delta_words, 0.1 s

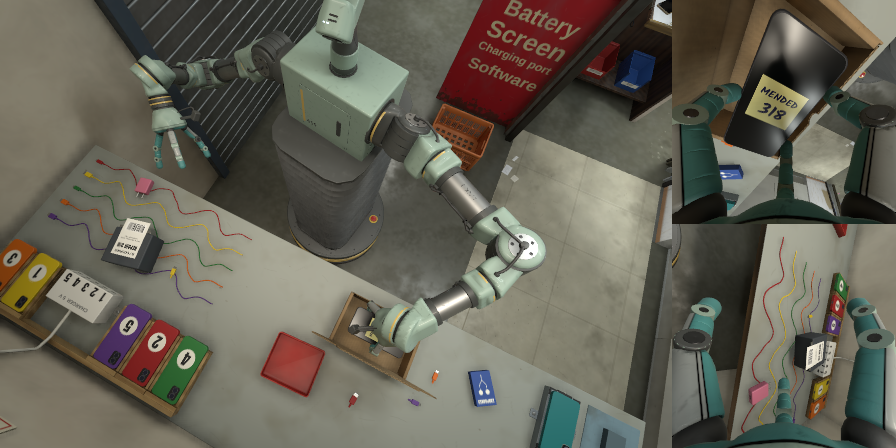R -437 835 476, 20 65 -73, -61 -50 -62, 142, tips 0 -82 147, 71 41 147, -71 41 147. L 157 888 -2, 0 100 0, -55 0 84, 95, tips 0 57 147, 52 -28 147, -46 -22 147. Base. Camera 1857, 3 95 32, 100 -3 0

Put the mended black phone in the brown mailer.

R right 0 L left 1 down 6 near 2 close 15t500495500i481509499m513501499 B500500500
